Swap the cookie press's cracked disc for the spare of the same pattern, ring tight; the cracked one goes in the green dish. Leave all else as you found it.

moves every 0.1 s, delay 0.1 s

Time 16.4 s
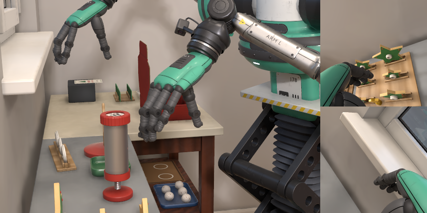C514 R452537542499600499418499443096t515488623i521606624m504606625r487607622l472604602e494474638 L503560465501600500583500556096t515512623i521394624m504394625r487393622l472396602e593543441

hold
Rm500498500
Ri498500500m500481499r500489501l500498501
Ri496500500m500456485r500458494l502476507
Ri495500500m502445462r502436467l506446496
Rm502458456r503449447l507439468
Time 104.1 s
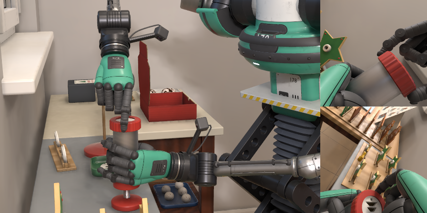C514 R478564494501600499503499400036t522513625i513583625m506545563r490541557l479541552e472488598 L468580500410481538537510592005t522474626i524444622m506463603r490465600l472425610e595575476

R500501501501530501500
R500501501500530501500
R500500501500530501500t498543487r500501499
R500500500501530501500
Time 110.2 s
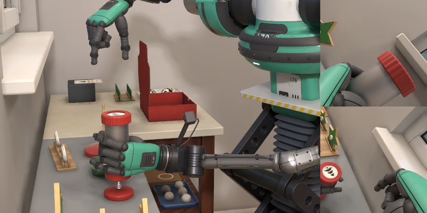C514 R466537539500600499431500427055t515499624i515594625m506544574r490540566l478539560e487497642 L462580513410481540538510592007t522475625i524443622m506464603r490465600l472425610e589576485

Lt500501500i501498501m500498500r500499500l500496500
Lt499503500i500496501m499493505r499495504l500495500
L501500500t495506499i499486502m498482513r498480513l501492500
Lt493511498i496476502m498466518r498460518l500487498
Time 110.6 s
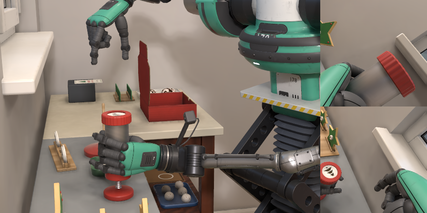C514 R466537539500600499431500427055t515499624i515594625m506544574r490540566l478539560e487497642 L463580513410482540538510592013t522478626i525440623m506461605r490463602l472421610e589576484

L501500500t493515498i496472501m499465515r499466514l500484496
L502500499t497515499i497478501m500472508r499466507l500484495
L504500498t499515500i499483500m500474503r499478503l500487494
L510500495t500512500i500489500m500480501r499483501
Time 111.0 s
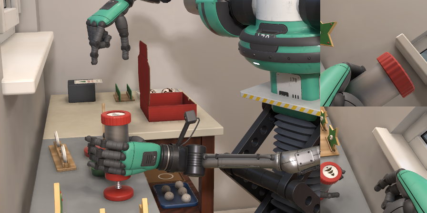C514 R466537539500600499431500427055t515499624i515594625m506544574r490540566l478539560e487497642 L463579512410482540538510592062t515493624i521410625m504422624r488422620l472403606e589576484

L516500493i500496500r500488500
L526500489t500503500m500494500
L533500485r500496500l499498499e529496480
L537500483
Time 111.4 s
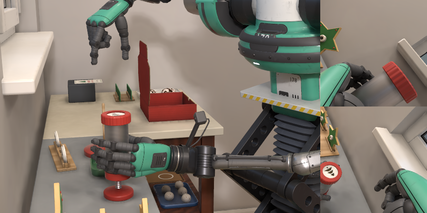C514 R466537539500600499431500427055t515499624i515594625m506544574r490540566l478539560e487497642 L470580509410482540538510592088t515505624i521401625m504403625r488402622l473399604e597577481

L539499484500500501500l499500500
L540495490l500501501
L540491498l500502501
L540487505l500501501
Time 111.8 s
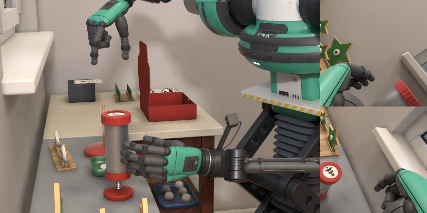C514 R466537539500600499431500427055t515499624i515594625m506544574r490540566l478539560e487497642 L487579503410482539538510592088t515505624i521401625m504402625r487401622l472400605e612573473

L540485510e529489490
L533487510
R500499500 L524490507
L512494504
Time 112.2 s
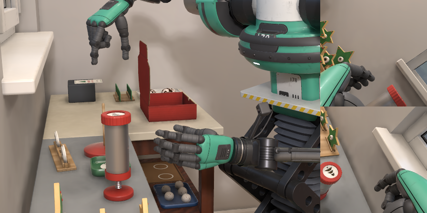C514 R467537539500600499431500427055t515499624i515594625m506544574r490540566l478539560e487497642 L504574506410483539538510592088t515505624i521401625m504402625r487401622l472402606e625569469

hold
hold
L500500500
hold
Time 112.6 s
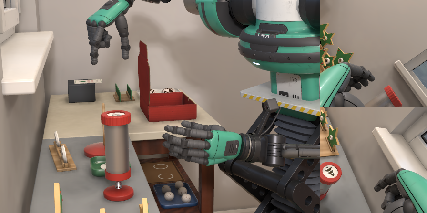C514 R466536539500600499431500427055t515499624i515594625m506544574r490540566l478539560e487497642 L507572508410482539538510592088t515505624i521401625m504402625r487401622l472402606e627568469

hold
hold
hold
hold
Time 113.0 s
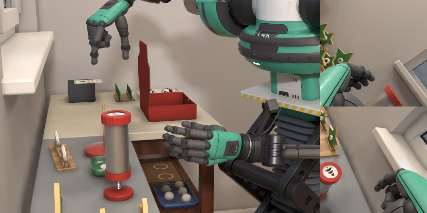C514 R466536539500600499431500427055t515499624i515594625m506544574r490540566l478539560e487497642 L507572507410482539538510592088t515505624i521401625m504402625r487401622l472402606e627568469

hold
hold
hold
hold
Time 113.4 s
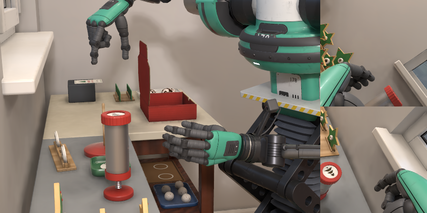C514 R466536539500600499431500427055t515499624i515594625m506544574r490540566l478539560e487497642 L507572507410482539538510592088t515505624i521401625m504402625r487401622l472402606e627568469

done
